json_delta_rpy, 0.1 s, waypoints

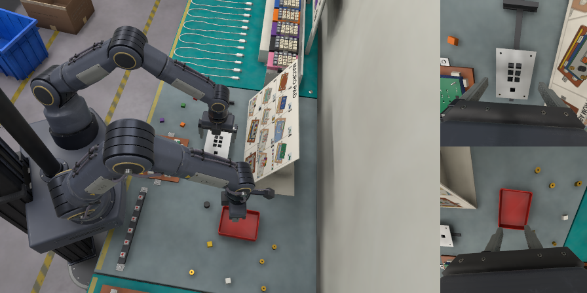R 474 -343 927, 0 0 -100, -35 -94 0, 46. L 538 -32 868, 0 0 -100, 86 -51 0, 110. Base. Camera 269 -674 1912, 21 49 -85, 93 -37 2

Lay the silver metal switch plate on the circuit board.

{"right": {"position": {"x": -0.5, "y": -0.4, "z": -0.5}, "rotation": {"roll": 0.1, "pitch": 0.1, "yaw": -0.2}}, "left": {"position": {"x": 0.0, "y": 0.0, "z": -25.0}, "rotation": {"roll": 0.1, "pitch": 0.1, "yaw": 0.0}}, "base": {"forward": 0.2, "left": -0.7, "turn_left": 0.1}}
